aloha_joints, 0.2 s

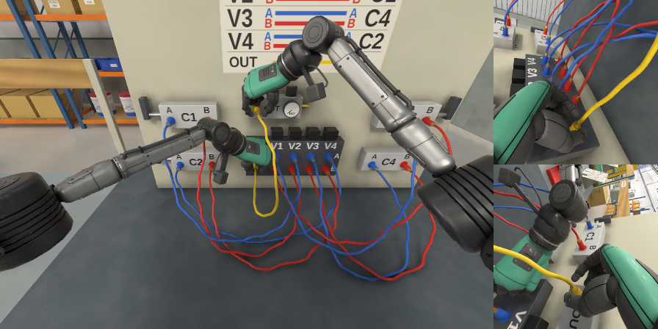R joints 86 17 -45 67 74 -77 -63, 656 -28 318, 56 1 -83, -1 100 0, 9, tips 15 29 124, 15 64 125, 6 43 74, -10 41 66, -21 39 59. L joints 85 21 -79 69 84 -45 -57, 657 -29 140, 56 0 -83, 0 100 0, 9, tips 15 -30 124, 15 -64 126, 6 -43 74, -10 -40 66, -21 -39 59. Torso joints 273. Base. Head 0 28. Camera 134 0 498, 84 0 -54, 0 -100 0
[1.483, 0.359, -1.377, 1.207, 1.474, -0.791, -0.989, 0.09, 0.015, -0.030, 0.124, 0.015, -0.064, 0.126, 0.006, -0.043, 0.074, -0.010, -0.040, 0.066, -0.021, -0.039, 0.059, 1.501, 0.291, -0.780, 1.169, 1.283, -1.335, -1.092, 0.10, 0.015, 0.029, 0.124, 0.015, 0.064, 0.125, 0.006, 0.043, 0.074, -0.010, 0.041, 0.066, -0.021, 0.039, 0.059, 0.273, 0.000, 0.000, 0.000, 0.001, 0.481]

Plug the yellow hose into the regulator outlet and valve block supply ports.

[1.485, 0.356, -1.374, 1.202, 1.477, -0.794, -0.993, 0.02, 0.015, -0.035, 0.124, 0.016, -0.058, 0.126, 0.006, -0.043, 0.074, -0.010, -0.040, 0.066, -0.021, -0.039, 0.059, 1.508, 0.288, -0.779, 1.163, 1.284, -1.339, -1.092, 0.02, 0.015, 0.034, 0.124, 0.015, 0.059, 0.125, 0.006, 0.043, 0.074, -0.010, 0.041, 0.066, -0.021, 0.039, 0.060, 0.273, 0.000, 0.000, 0.000, 0.001, 0.481]
